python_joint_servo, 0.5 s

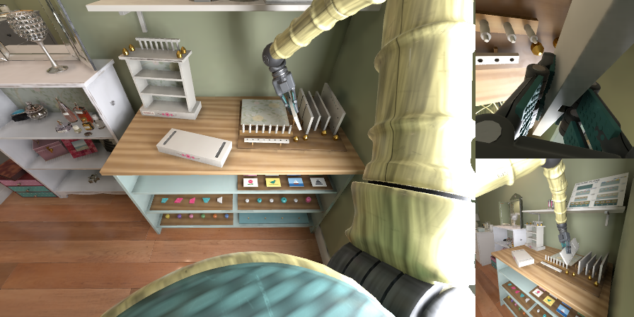R joints 138 30 2 87 -47 -80 39, 693 -561 154, -44 -29 -85, -40 -78 48, 12. Torso joints 515. Base. Camera 123 -35 614, 63 -28 -73, -42 -91 0
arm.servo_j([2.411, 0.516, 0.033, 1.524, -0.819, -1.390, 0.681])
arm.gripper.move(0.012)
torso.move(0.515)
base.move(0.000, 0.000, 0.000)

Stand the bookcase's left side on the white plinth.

arm.servo_j([2.478, 0.268, -0.021, 1.789, -0.979, -1.194, 1.070])
arm.gripper.move(0.000)
torso.move(0.516)
